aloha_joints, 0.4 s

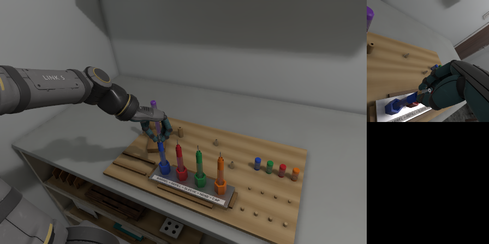R joints 59 -25 82 123 -17 51 85, 400 95 960, 3 -4 -100, 64 -77 4, 5, tips 13 31 105, 20 48 105, 6 49 106. Torso joints 492. Base. Camera 23 -215 1354, 69 42 -59, 46 -89 -9
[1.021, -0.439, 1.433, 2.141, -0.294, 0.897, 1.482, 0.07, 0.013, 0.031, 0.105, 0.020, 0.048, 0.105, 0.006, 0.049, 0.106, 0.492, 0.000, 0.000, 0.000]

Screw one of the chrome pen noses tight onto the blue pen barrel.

[1.678, -0.760, 1.828, 1.681, 0.108, 1.538, 1.932, 0.00, 0.014, 0.042, 0.101, 0.019, 0.042, 0.103, 0.005, 0.042, 0.103, 0.492, 0.000, 0.000, 0.000]
